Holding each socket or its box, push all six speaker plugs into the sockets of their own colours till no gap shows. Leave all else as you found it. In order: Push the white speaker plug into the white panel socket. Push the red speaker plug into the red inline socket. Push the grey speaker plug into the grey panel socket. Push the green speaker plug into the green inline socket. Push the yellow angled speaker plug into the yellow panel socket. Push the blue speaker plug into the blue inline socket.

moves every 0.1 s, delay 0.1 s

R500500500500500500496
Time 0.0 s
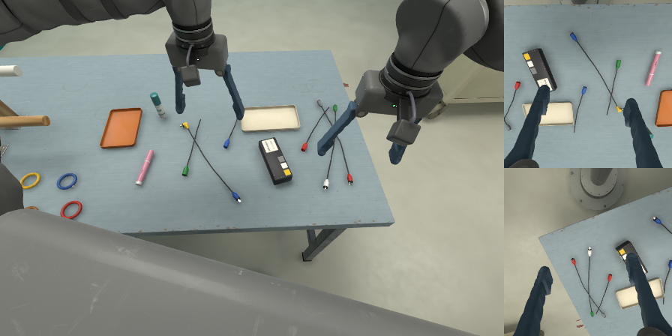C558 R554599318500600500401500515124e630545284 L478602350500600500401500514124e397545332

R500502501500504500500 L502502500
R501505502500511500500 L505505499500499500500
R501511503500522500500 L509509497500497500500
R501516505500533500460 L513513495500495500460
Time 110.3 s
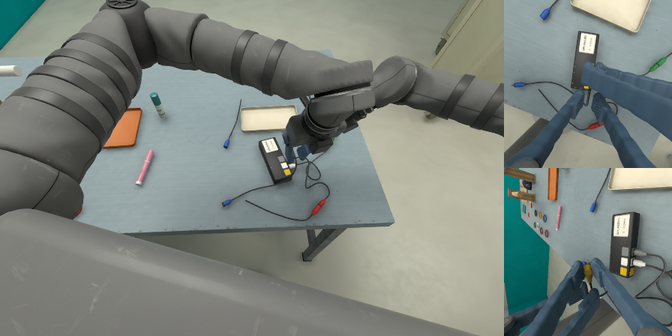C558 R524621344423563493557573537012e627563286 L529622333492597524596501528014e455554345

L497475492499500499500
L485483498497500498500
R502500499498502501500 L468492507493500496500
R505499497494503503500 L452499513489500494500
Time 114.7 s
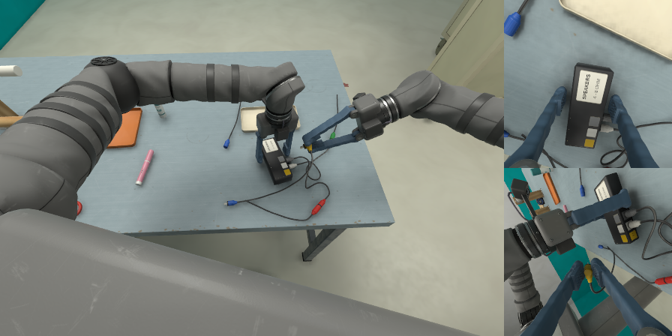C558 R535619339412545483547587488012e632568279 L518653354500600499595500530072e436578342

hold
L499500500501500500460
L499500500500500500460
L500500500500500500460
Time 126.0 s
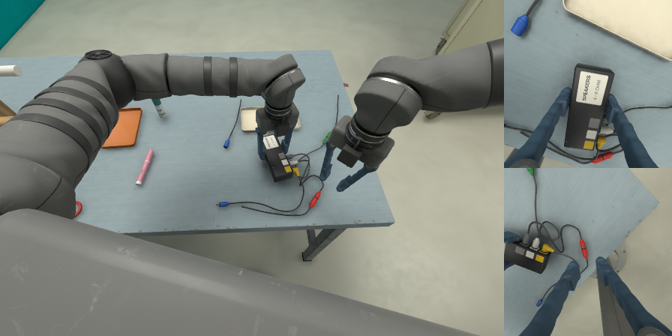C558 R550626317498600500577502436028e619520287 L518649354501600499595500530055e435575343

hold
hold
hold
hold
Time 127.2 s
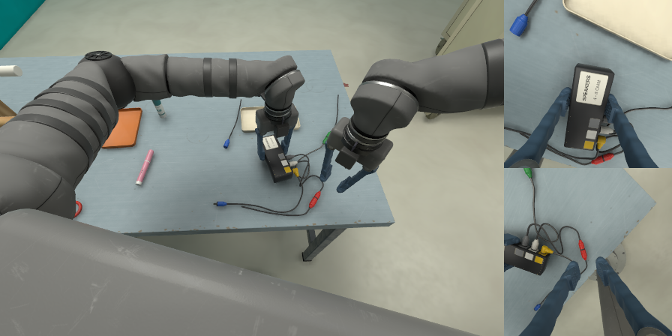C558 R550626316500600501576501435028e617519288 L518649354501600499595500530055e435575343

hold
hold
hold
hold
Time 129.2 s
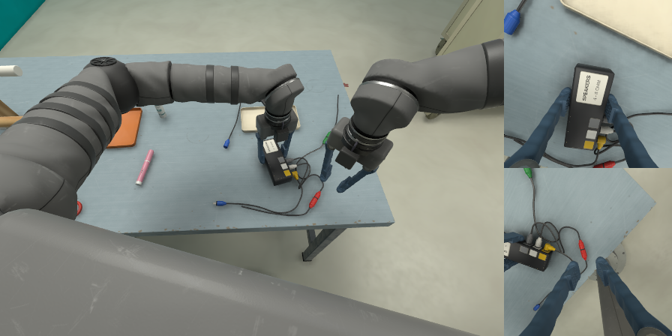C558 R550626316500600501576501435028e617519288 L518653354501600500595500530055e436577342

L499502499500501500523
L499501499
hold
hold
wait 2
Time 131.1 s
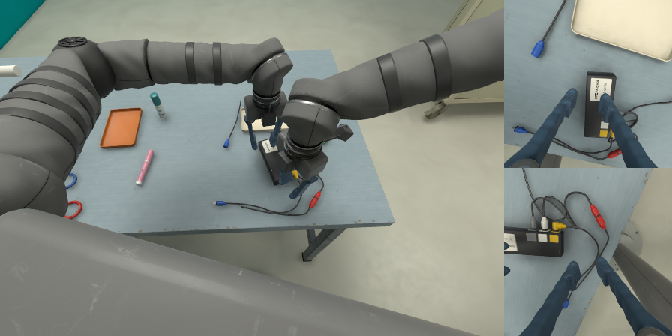C558 R523634316501600500549499413028e594527305 L509641358501600500599499515038e427568343

R429520498500527501500 L454506521500522500500
R429520498500527500500 L454507521500522500500
R431519498501526500500 L455507520500522500500
R440516498501522500500 L461506517500519500500
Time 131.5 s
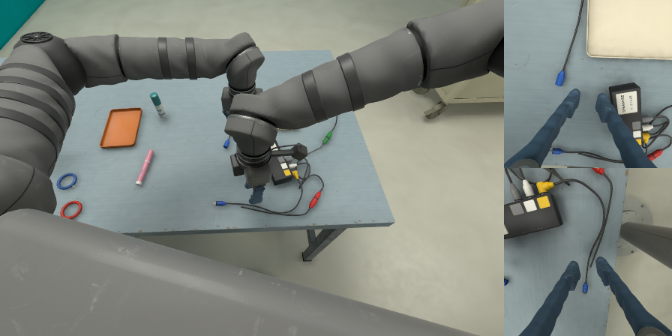C558 R500640316501600499521499402028e574537312 L495643365500600500600500491028e416565340

R452513498501518501500 L469505514500515500500
R471508499 L481503508500509500500
R485504500
R495501500500502501500
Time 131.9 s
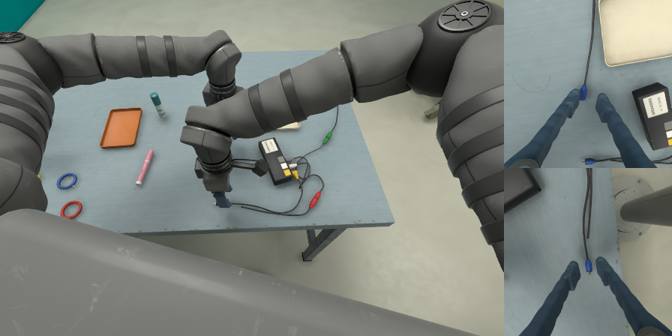C558 R484645315501600499499499400028e559544314 L484645369500600500596500473028e408564337

R498500500 L499500500
hold
hold
R500509500501500500493 L499508501500500500493
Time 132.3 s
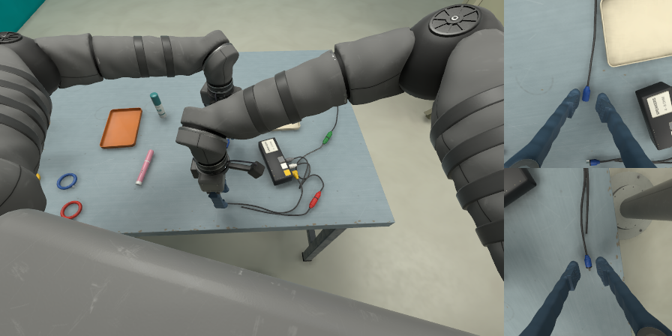C558 R482645315500600499497499400028e558545314 L483645370500600500596500471028e407564337

R500517501e502521501 L499517502500499500500
R500526501501499500500e503533502 L499526502
R500529501e505539501 L499530502
R500525500e504534500 L499525501
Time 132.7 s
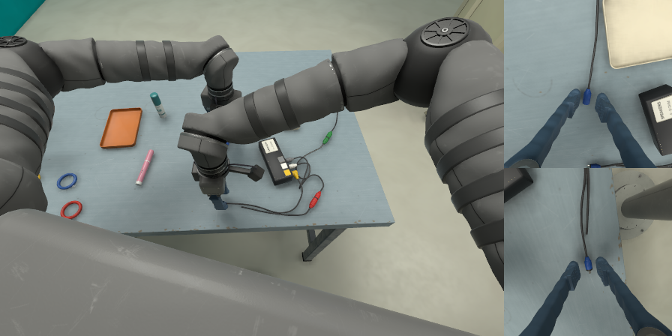C558 R482649315500600500497500400028e558549315 L482649370500600499596500472021e408566337

R500518500e503526499 L499518500
R500510500 L500509501
hold
hold
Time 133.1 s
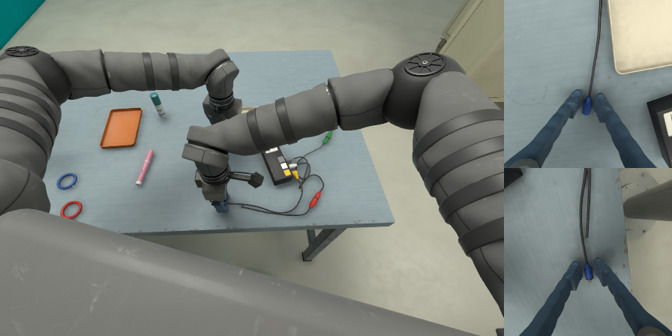C558 R482656315500600500498500400021e559559314 L482656370500600500596500472021e409570337

hold
R500500500500500500479 L500500500500500500479
hold
hold
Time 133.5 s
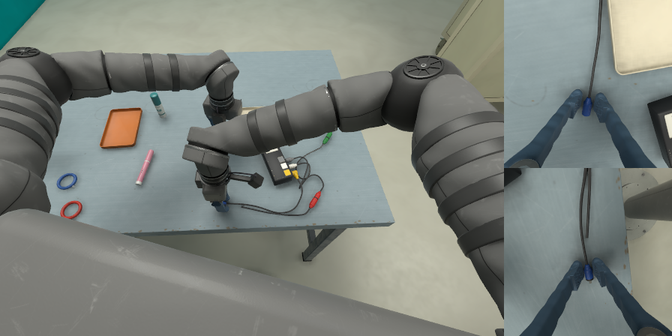C558 R482656316500600500498500400012e559559314 L482656370500600500596500472021e409570337

R500500500
hold
hold
R500489500 L500494500
R501478501499501502500 L500487500
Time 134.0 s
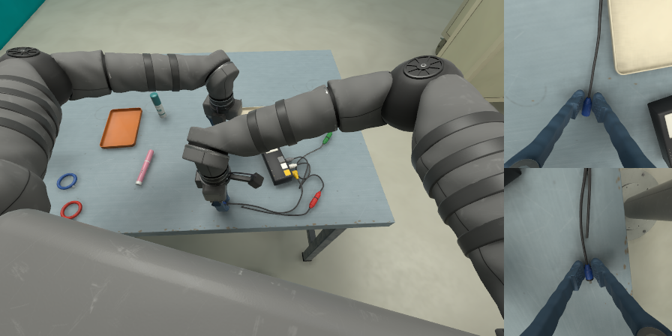C558 R482656316500600500498500400012e559559314 L482656370500600500596500472013e409570337

R505468503494507509500 L501477498501498500500
R510465505488514517500 L502471496501495498500
R514468508482520524500 L505468491502490496500
R517474509478523527500 L508470487503485493500
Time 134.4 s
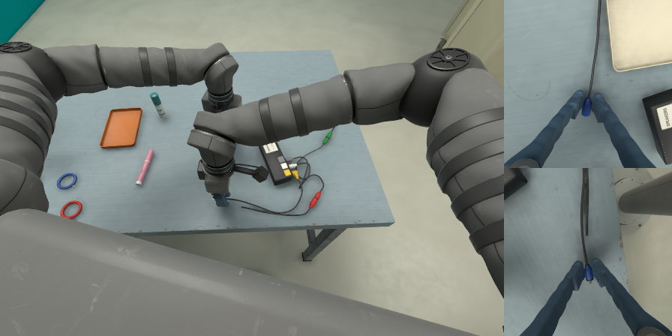C558 R483648316493600496492495400012e568557314 L483650370501600501597500474013e408567337

R518479510475523527500 L509474484503481492500
R519483511474523527500 L510478483503479490500
R519484511471522526500 L510480483503479490500
R519485511469521525500 L511482482503479489500
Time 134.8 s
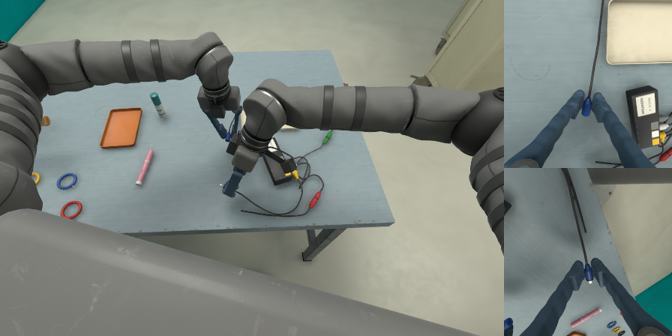C558 R488640319461589477474466410012e592570308 L485641366508600505599492492013e402566334

R519485511467519524500 L511483482502479489500
R519485511466518523500 L511484482501479488500
R519485511465516522500 L511484482501479488500
R519485512463514522500 L511484481500479487500
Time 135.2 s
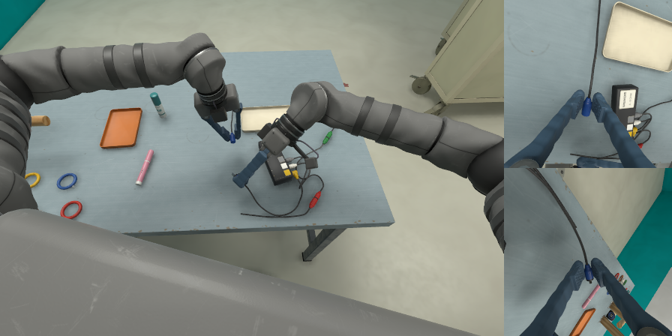C558 R494635322434565462470431434012e604584298 L489636360518598511597480515013e396568330

R518484513462511522500 L511484481500479487500
R517484516462509521500 L511485480499480487500
R512485521466506518500 L510488482499484490500
R505488525472504515500 L509491485499489493500
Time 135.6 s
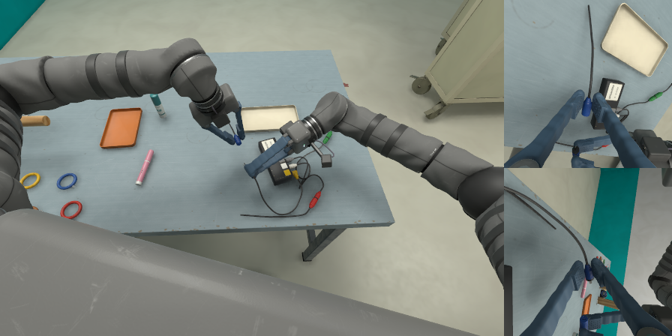C558 R501630327417530453482406472012e605595292 L492630354528594517587467537013e391570327

R499492523482502510500 L507495489500494496500
R496496517490501505500 L505498492
R496498509
hold
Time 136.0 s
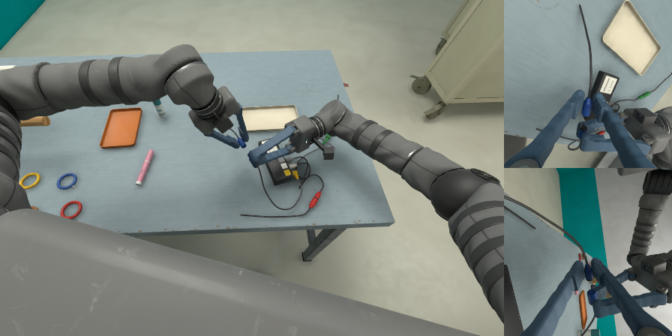C558 R502627333413506451495400497012e596599295 L495628350533592520581462545013e391572326

hold
L500500499
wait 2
R499501502502500499500
R498502503504500497500
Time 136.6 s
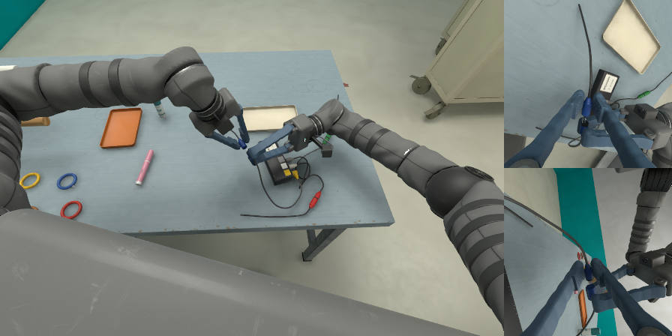C558 R501627335413505451495400498012e594598295 L495628349533592520581462545013e391572326

R497502504506500496500
R497502504506500495500
hold
hold
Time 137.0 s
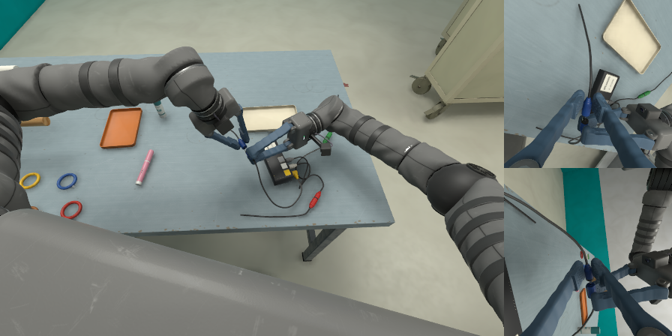C558 R500627336413511452491401493012e595597296 L495628349533592520581462545013e391572326

R500501501501500499500
hold
hold
hold
R499500500501501500500
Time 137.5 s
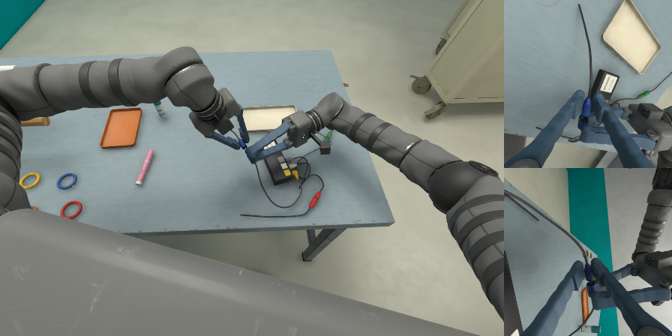C558 R500628336413514452489401491012e595596297 L495628349533592520581462545013e391572326

R498500501
R498500502
R498500504
R497499505
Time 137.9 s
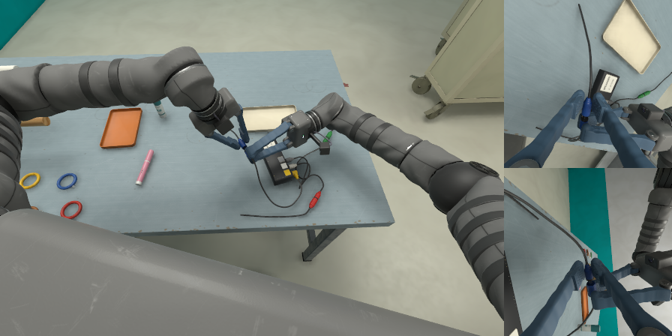C558 R500628336413514453489401490012e595596296 L495628349533592520581462545013e391572326

hold
hold
hold
hold
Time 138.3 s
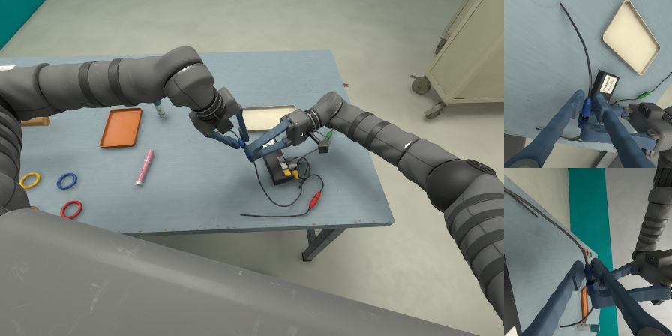C558 R499628337413514453489401490012e594596297 L495628349533592520581462545013e391572326

R498500503
R497500504
R497500505
R496500506
R496500507 L502500497
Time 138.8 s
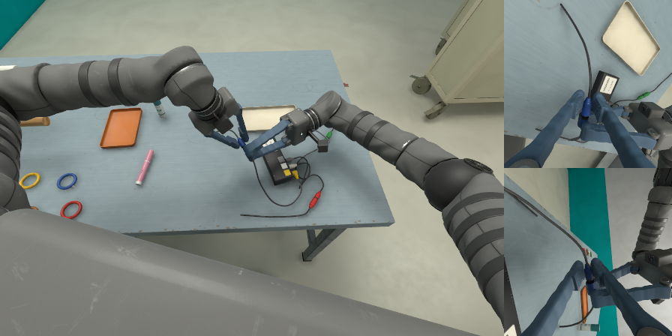C558 R499628338413514452489401491012e592596298 L494628350532592521581462545013e390572326

R496500507
R496500508
R496499507
R496500506
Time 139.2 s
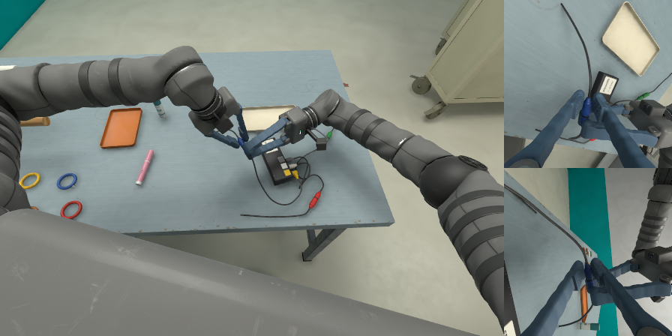C558 R498627339413514452490401490012e591595299 L494628350532592521581462545013e390572326

hold
hold
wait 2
R499500502 L502500497
R500500500500500500500 L501500499499500500500
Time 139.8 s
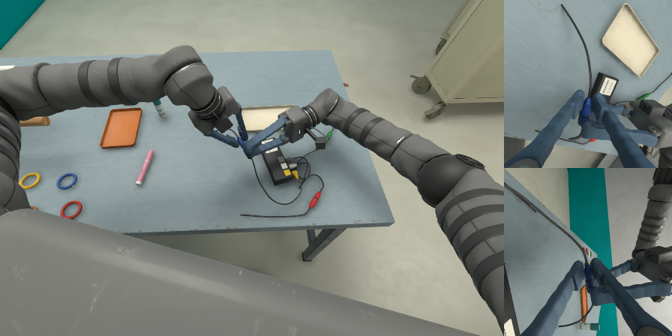C558 R498628340413514452490401490012e590595299 L494628351532592521581462545013e390572325

L500500500
R501500499
R501500498
hold
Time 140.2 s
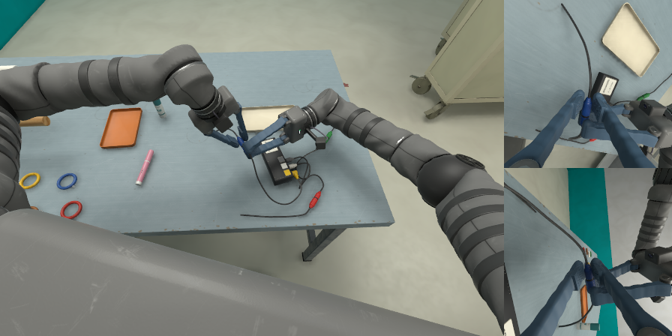C558 R498627340413514452490401491012e590595299 L494628350532592521581462545013e390572326

R501501498
hold
L499500502501500500500
hold
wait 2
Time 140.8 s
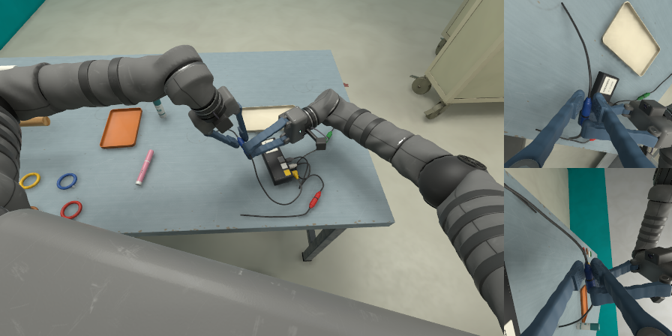C558 R498628340413514452490401490012e590595299 L494628350532592521581462545013e390572325

R499500501
R498500503500500500512
hold
R501500501 L500500500
R506499502
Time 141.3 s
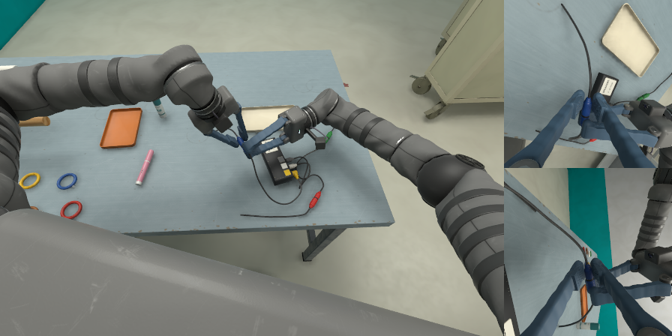C558 R498628340413514452490401490012e590595299 L494628351532592521581462545013e390572325

R512498505
R521497511
R528495515501500499504
R532493511506499497500
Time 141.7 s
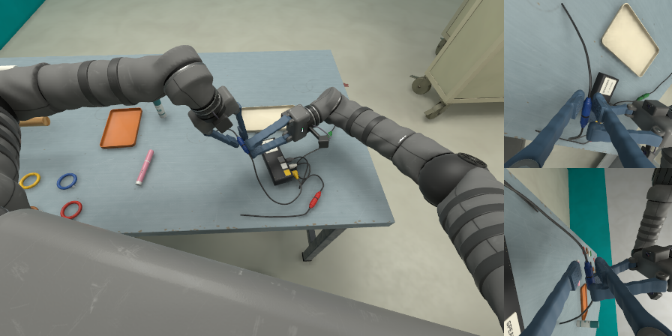C558 R501627341413514452490401490024e590594300 L494628351532592521581462545013e390572325

R534490503512498493500
R541485494520496488500 L497505500498498502500
R549482488527495483500 L493510499495497505500
R554482486532492480500 L487519498492495510500
